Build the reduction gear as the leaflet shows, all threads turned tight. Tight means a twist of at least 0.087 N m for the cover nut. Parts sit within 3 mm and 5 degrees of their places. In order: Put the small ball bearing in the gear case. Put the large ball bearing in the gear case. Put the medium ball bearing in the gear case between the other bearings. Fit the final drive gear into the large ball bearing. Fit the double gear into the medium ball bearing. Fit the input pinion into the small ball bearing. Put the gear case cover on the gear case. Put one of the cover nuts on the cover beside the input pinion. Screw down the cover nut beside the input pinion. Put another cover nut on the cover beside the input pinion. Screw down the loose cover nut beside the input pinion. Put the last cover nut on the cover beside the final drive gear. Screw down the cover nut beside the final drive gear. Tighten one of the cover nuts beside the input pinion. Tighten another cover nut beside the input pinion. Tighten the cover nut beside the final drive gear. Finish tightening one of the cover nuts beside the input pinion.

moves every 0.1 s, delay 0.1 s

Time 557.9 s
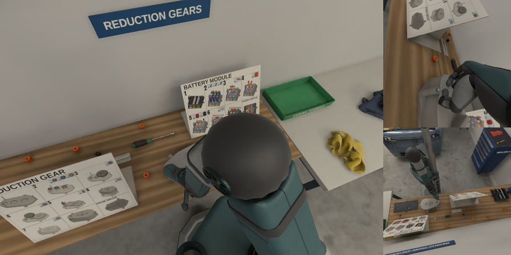C559 R479690301510597522413498549006t517532607i518562608m506543574e511551268 E538559

R500513500
R501509499
R501505499
R500502500
hold
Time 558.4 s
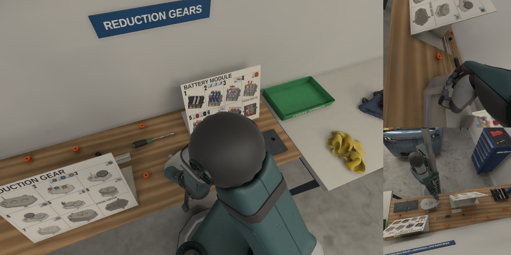C559 R479695300510597522413497549006t517532607i518562608m506543574e507556272 E538559

R500500500
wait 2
Rt500505500i500495500
hold
Ri501495500
Rt501498500i501495500
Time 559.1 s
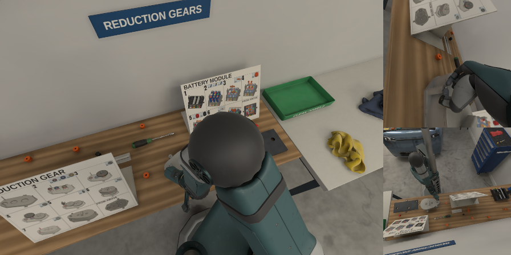C559 R479695300510597522413497549002t517535607i518559608m506543574e507556272 E538559

Ri501495500
Rt501501498i501497498
Rt500503498i500498498m500500499
Rt500506498i500497498m500500498
Rt500504498m500500497
Rt501505498i501495498
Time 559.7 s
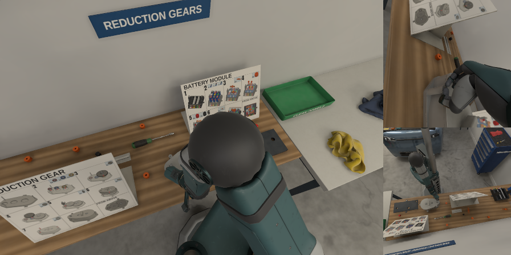C559 R479695300510597522413497549000t517535606i519556608m506543573e507556272 E538559

Rm500500498
Rt501506498i501494497
Rt500506497m500500498
Rt500507497i501493496
hold
Rt501508496i502492495m500500499
hold
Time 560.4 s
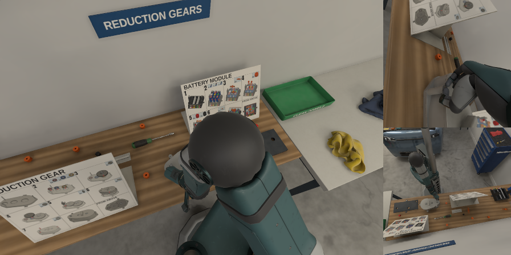C559 R479695300510597522413497549000t517535606i519556608m506543569e507556272 E538559

Rt501509496i502491495m500500499
Ri501490494
Rt500510495m500500499
Ri502489493
Rt501511494m500501499
Rt501512494i503488492
hold
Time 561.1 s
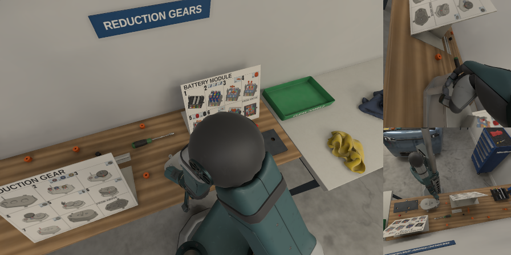C559 R479695300510597522413497549000t518535606i520556608m506544567e507556272 E538559

hold
Rt501513493i503486491m500500499
hold
Rt501514492i503485490m500500498
hold
Rt501515492i503484490
Rt501516491i503484489m500500499
R500501500499502500500
